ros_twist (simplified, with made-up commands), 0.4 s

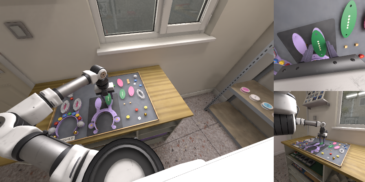R 692 65 52, 0 0 -100, -2 -100 0, 44. Base. Camera 245 -20 597, 63 -17 -75, -26 -96 0

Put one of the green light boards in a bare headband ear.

twist: {linear: {x: 0.002, y: 0.002, z: -0.014}, angular: {x: 0.00, y: 0.00, z: 0.00}}
gripper: {position: 0.035}
cmd_vel: {linear: {x: 0.000, y: 0.000}, angular: {z: 0.000}}
